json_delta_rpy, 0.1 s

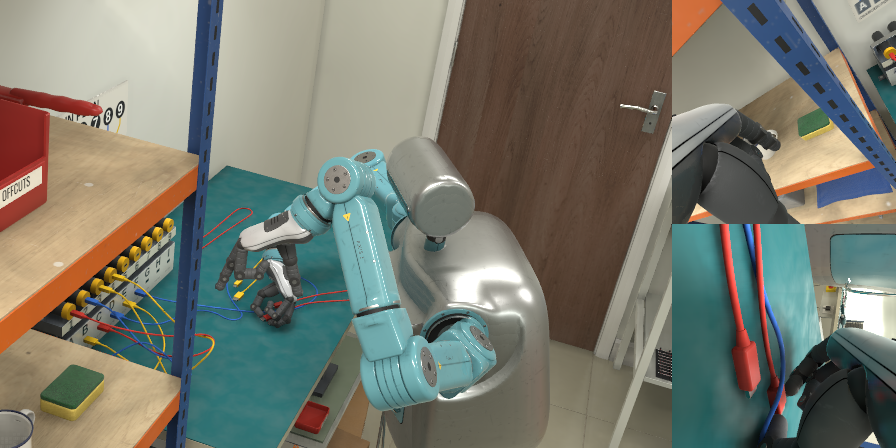R 417 -241 781, 52 44 -73, -65 76 0, 12, tips 17 28 106, 17 66 108, 6 43 74. L 475 299 1210, 0 0 -100, -100 0 0, 72, tips 15 12 123, 16 -105 124, 6 -44 74. Base. Camera 565 1471 1938, -14 -88 -46, -99 9 14

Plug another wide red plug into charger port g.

{"right": {"position": {"x": -3.6, "y": -2.7, "z": -0.2}}}
